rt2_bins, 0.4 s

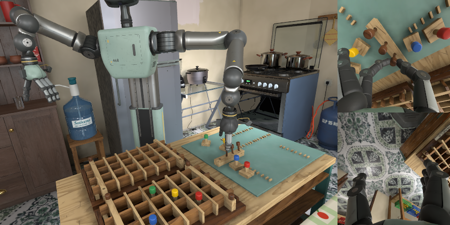R 485 -268 349, 0 0 -100, 0 100 0, 126, tips 0 -75 145, 23 74 147, 0 74 147, -23 74 147. L 346 548 86, -6 -3 -100, 100 7 -6, 10, tips 0 14 144, 23 -96 134, 0 -14 145, -23 -96 134. Base. Camera 1210 512 542, -92 -24 -32, -23 97 -6

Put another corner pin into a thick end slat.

0 128 128 128 128 128 128 0 128 128 128 128 128 128 128 128 128 128 128 128 135 117 179 127 130 128 255 128 128 128 128 135 132 128 128 128 128 133 131 128 128 128
